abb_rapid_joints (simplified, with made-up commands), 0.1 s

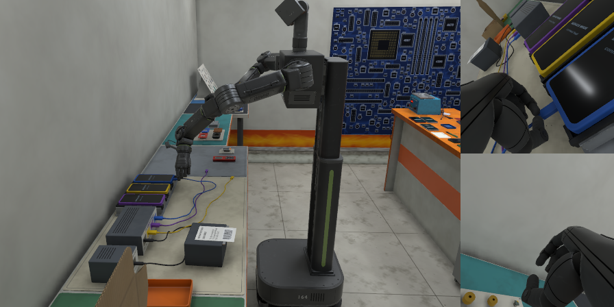R joints 88 76 -123 125 -8 -72 117, 505 -377 197, 50 -20 -84, 74 -41 54, 7, tips 15 25 91, 15 53 92, 6 37 62, -8 34 55, -18 33 50. L joints 79 22 -125 61 70 -81 145, 565 292 33, 2 6 -100, 4 -100 -6, 0, tips 14 -33 89, 16 -46 91, 5 -36 57, -9 -35 51, -18 -33 46. Torso joints 817. Base. Camera 289 1730 681, 4 -94 -34, -100 -4 -1
T_ROB_R: MoveAbsJ [87.8,76.1,-122.6,124.7,-8.0,-72.3,117.2], v10, fine, tool0;
T_ROB_R: g_MoveTo 7.0;
T_ROB_R: Set_thumb [14.7,25.4,90.6];
T_ROB_R: Set_index [14.7,53.3,91.5];
T_ROB_R: Set_middle [5.5,36.6,62.1];
T_ROB_R: Set_ring [-8.1,34.3,55.1];
T_ROB_R: Set_little [-18.3,32.6,49.9];
T_ROB_L: MoveAbsJ [78.8,22.4,-124.9,61.5,69.8,-80.7,144.9], v10, fine, tool0;
T_ROB_L: g_MoveTo 0.0;
T_ROB_L: Set_thumb [13.7,-32.7,89.3];
T_ROB_L: Set_index [15.7,-46.4,91.0];
T_ROB_L: Set_middle [5.3,-36.4,57.0];
T_ROB_L: Set_ring [-8.6,-34.6,50.6];
T_ROB_L: Set_little [-18.2,-33.0,46.2];
Set_torso [817.4];
Set_base [0.0,0.0,0.0];

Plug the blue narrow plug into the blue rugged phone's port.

T_ROB_R: MoveAbsJ [87.9,76.4,-122.6,125.1,-8.1,-72.4,117.1], v20, fine, tool0;
T_ROB_R: g_MoveTo 7.2;
T_ROB_R: Set_thumb [14.6,25.3,90.5];
T_ROB_R: Set_index [15.0,53.8,91.6];
T_ROB_R: Set_middle [5.5,36.6,62.2];
T_ROB_R: Set_little [-18.1,32.6,50.0];
T_ROB_L: MoveAbsJ [79.0,22.6,-124.9,62.0,69.8,-80.9,145.1], v20, fine, tool0;
T_ROB_L: g_MoveTo 8.6;
T_ROB_L: Set_thumb [14.7,-23.7,90.3];
T_ROB_L: Set_index [14.7,-55.4,91.0];
T_ROB_L: Set_middle [5.8,-35.6,59.9];
T_ROB_L: Set_ring [-7.9,-33.7,54.5];
T_ROB_L: Set_little [-17.4,-32.9,49.1];
Set_base [-0.1,0.0,0.0];
